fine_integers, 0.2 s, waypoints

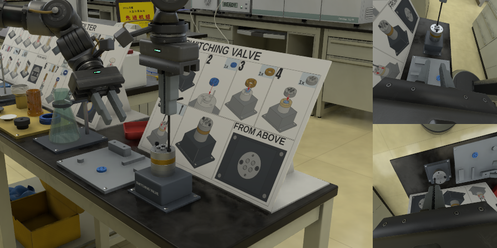R 600 -68 185, 0 0 -100, -18 98 0, 3. L 570 113 124, 7 -78 -62, -100 -9 0, 24. Base. Camera 194 -764 423, 51 80 -32, 84 -54 0
59997,-6779,18542,2858,-31254,-22,324,57003,11266,12379,17747,-16181,8526,2431,0,0,0

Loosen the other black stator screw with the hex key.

60016,-6769,18223,3042,-31258,-16,7,56924,11225,12361,17660,-16159,8554,2431,4,0,0
